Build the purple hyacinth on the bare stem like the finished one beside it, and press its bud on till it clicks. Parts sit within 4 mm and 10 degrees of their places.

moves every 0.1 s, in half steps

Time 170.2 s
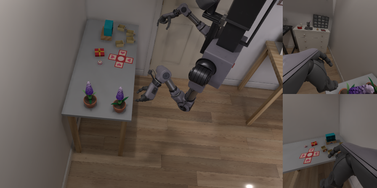C553 R578822670474577441413508549045t515505624i524587626m505544574r489540566l473537559e674809640 L529815480433573512504487599029t515484625i523424626m505457574r489460566l473462559e615838490

done
